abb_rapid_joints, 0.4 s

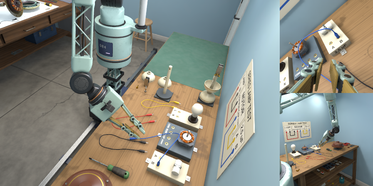R joints -22 58 96 76 48 -90, 743 545 124, -15 72 -68, 68 -42 -60, 20. Torso joints 227. Base. Camera 1270 711 840, -71 -25 -66, -40 91 10
MoveAbsJ [-21.6,58.3,96.0,75.8,48.2,-90.4], vmax, fine, tool0;
g_MoveTo 20.1;
Set_torso [227.1];
Set_base [0.0,0.0,0.0];

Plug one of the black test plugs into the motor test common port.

MoveAbsJ [-20.3,59.6,97.3,76.9,51.6,-126.4], vmax, fine, tool0;
Set_base [-0.1,0.0,0.0];
